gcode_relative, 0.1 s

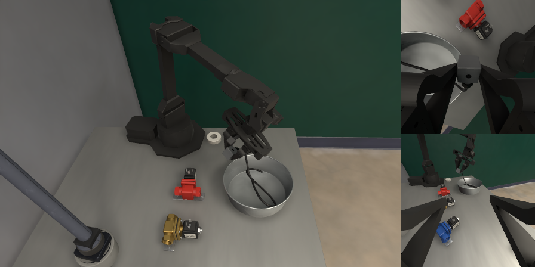R 273 -141 229, 21 95 -24, 98 -19 8, 66. L 302 290 149, -40 6 -91, -72 60 35, 28. Camera 395 -234 698, -24 71 -66, 96 25 -8

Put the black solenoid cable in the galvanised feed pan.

T2 G91 G1 X10.6 Y-4.6 Z-6.9 A4.7 B-0.9 C-2.2 S17.5
